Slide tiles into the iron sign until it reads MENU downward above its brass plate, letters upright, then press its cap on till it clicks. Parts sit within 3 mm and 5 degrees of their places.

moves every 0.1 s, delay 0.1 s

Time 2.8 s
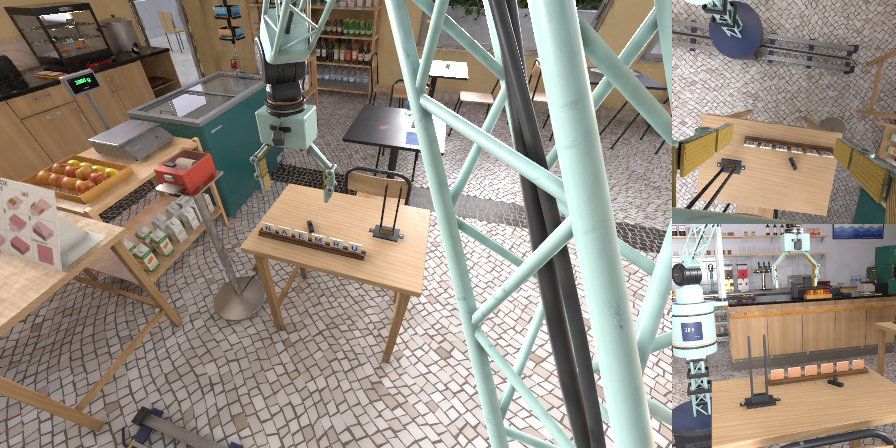C543 R472618413500600500404500529176e513473320

hold
B500505500
B500517500
B500533500
B500544501
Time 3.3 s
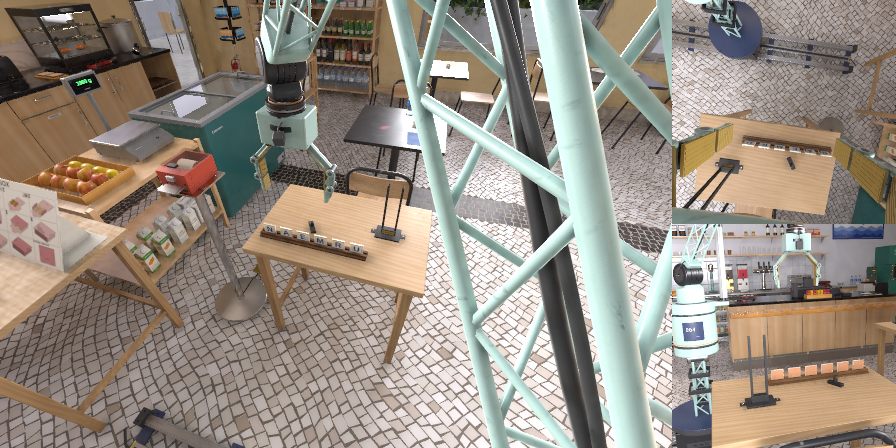C543 R472618413499600500404499529176e515473320

B500546501
B500539500
B501525500
hold
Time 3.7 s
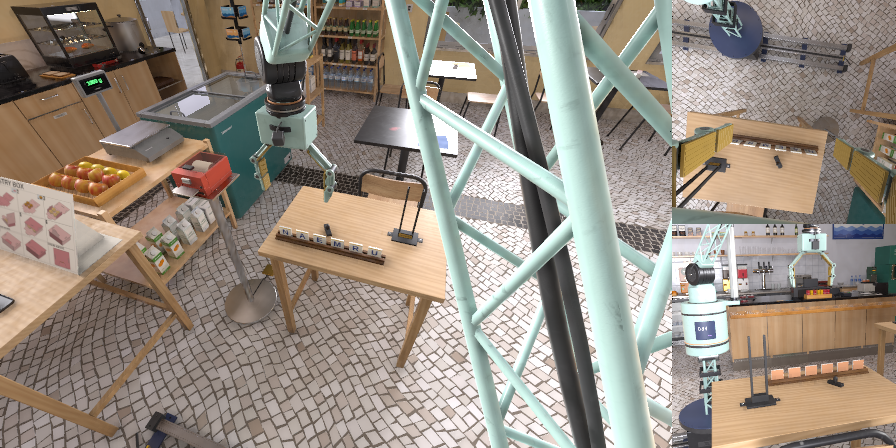C543 R472618413500600500404500529176e515473320

hold
hold
hold
hold
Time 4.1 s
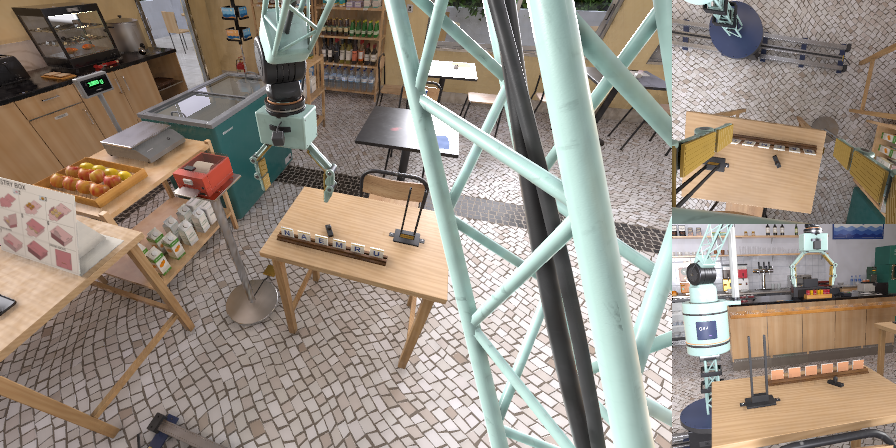C543 R472618413500600500404500529176e513473320

hold
hold
hold
R503503501500498500460
R507507503500495500460
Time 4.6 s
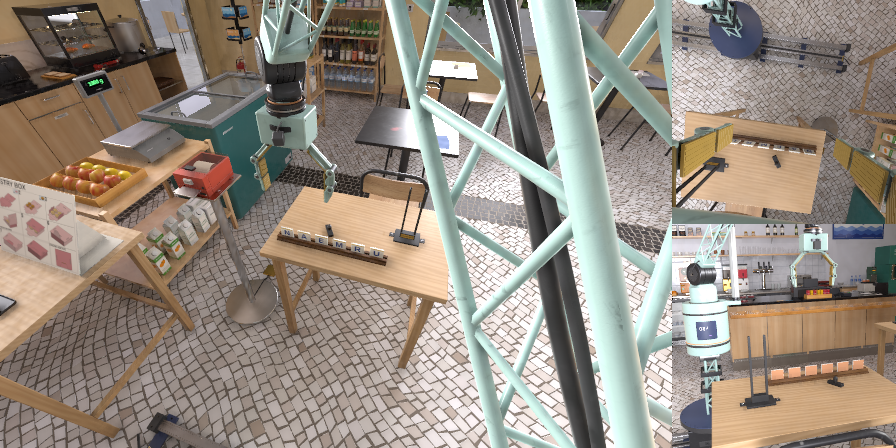C543 R472618413500600500404500529176e513473321

R515513505500491500460
R521518507500487500460
R525523509500484500460
R527525510500483500460
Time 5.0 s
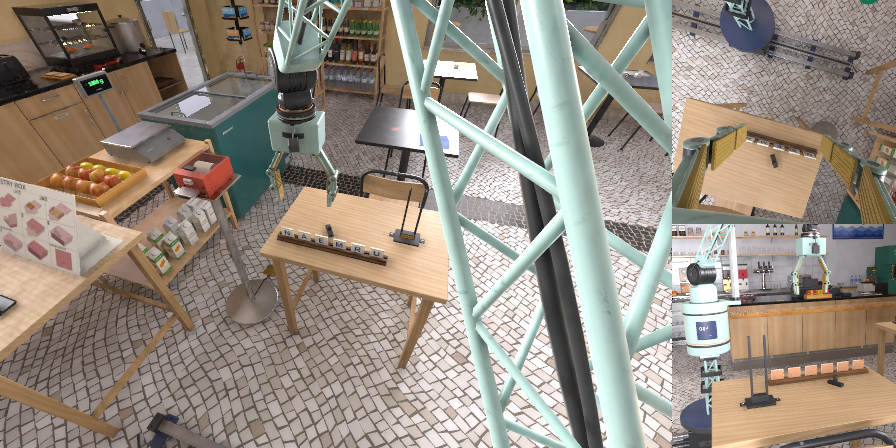C543 R478624415500600500401500514130e515475323

R528525510501482500460
R529525509501482500460
R529526509501482500460
R529526510500482499460
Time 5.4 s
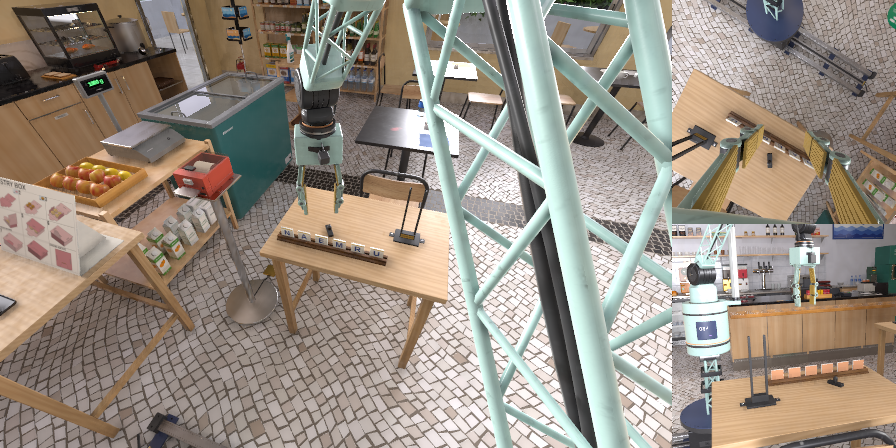C543 R490635419499600500401499488072e520478330

R529525510501482499467
R528525510501482499500
R528526509501482500500
R528525509501482500500
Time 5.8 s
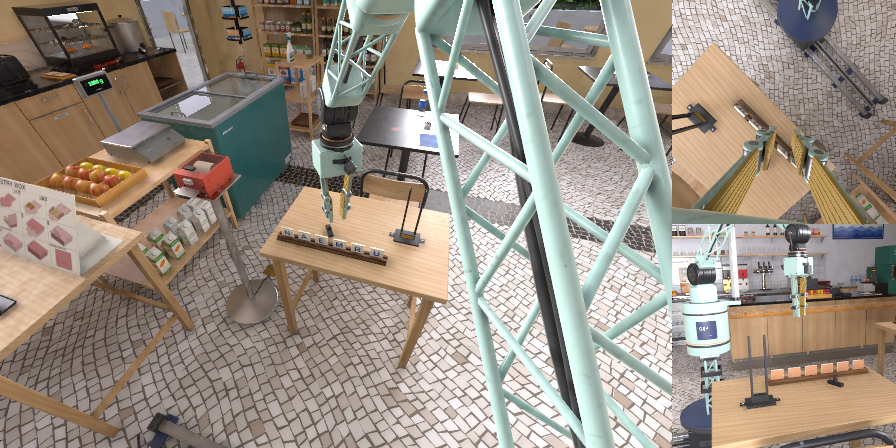C543 R502646424500600499407499462032e525483337

R529526510501482499500
R529525510501482499500
R528525510501482499500
R529525509501482500500
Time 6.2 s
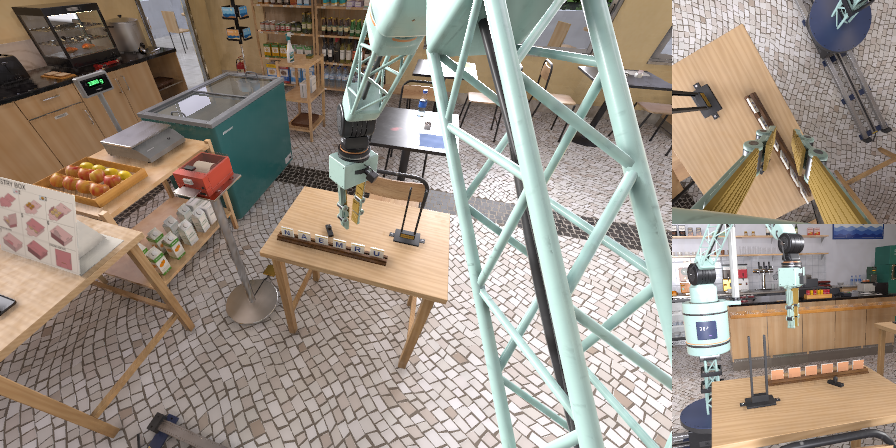C543 R514656428500600499421499439032e530489344

R528525510501482500500
R529526510501482499500
R528526510501481499500
R527525509501482499500
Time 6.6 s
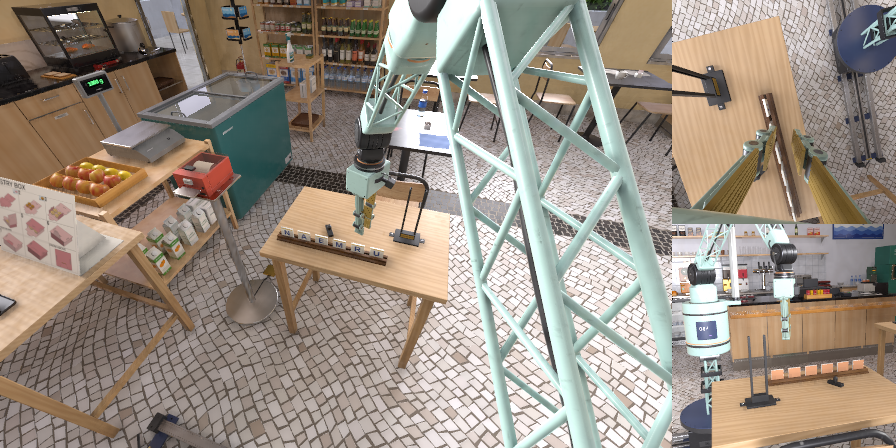C543 R525667432499600499440499420032e537496351

R523521508501482500500
R519518506501482500500
R517518505501485499500
R516522506501489499500
